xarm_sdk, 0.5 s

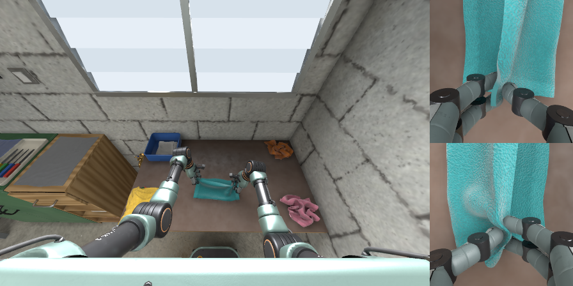R 469 -115 56, 3 31 -95, 100 -5 2, 0, tips 0 -7 142, 12 9 145, -12 9 144. L 503 103 63, -14 -24 -96, -99 6 13, 0, tips 0 8 146, 12 -7 148, -12 -5 147. Base. Head 0 50. Camera 131 0 858, 64 0 -77, 0 -100 0
right.set_servo_cartesian([469.3, -114.8, 56.2, 178.9, -17.9, 87.7])
right.set_gripper_position(0)
right.move_thumb(0.0, -6.9, 142.0)
right.move_index(11.5, 9.0, 144.9)
right.move_middle(-11.5, 9.1, 144.4)
left.set_servo_cartesian([503.3, 102.8, 63.0, 172.5, -14.5, -91.3])
left.set_gripper_position(0)
left.move_thumb(0.0, 8.5, 145.9)
left.move_index(11.5, -6.7, 147.6)
left.move_middle(-11.5, -5.3, 147.0)
base.move(0.0, 0.0, 0.0)
head.move(0.0, 50.1)

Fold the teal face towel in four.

right.set_servo_cartesian([485.2, -116.8, 38.8, 179.1, -16.2, 86.0])
right.move_thumb(0.0, 16.1, 127.9)
right.move_index(11.5, -11.0, 134.9)
right.move_middle(-11.5, -10.7, 134.5)
left.set_servo_cartesian([526.7, 100.5, 37.7, 171.0, -12.8, -93.1])
left.move_thumb(0.0, -24.5, 123.7)
left.move_index(11.5, 20.4, 132.1)
left.move_middle(-11.5, 20.1, 131.9)
base.move(0.1, 0.0, 0.0)
head.move(0.0, 50.0)
